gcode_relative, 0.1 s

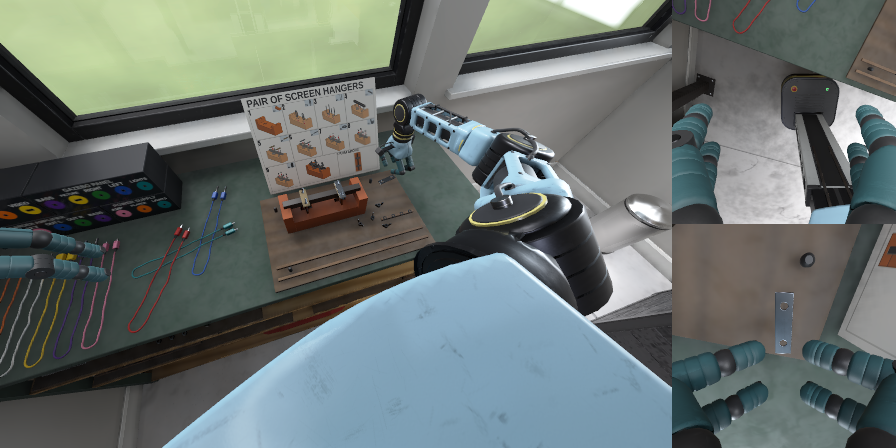R 457 -546 54, 0 0 -100, 100 -10 0, 24, tips 19 -20 109, 19 20 109, -19 20 109, -19 -20 109. L 361 198 379, 0 0 -100, 0 -100 0, 112, tips 19 66 131, 19 -66 131, -19 -66 131, -19 66 131. Base. Head -36 58. Camera 108 -42 630, 42 -31 -85, -59 -81 0

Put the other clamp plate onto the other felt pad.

T1 G91 G1 X0.3 Y4.2 Z-10.1 A0.0 B0.0 C-0.5 S24.1
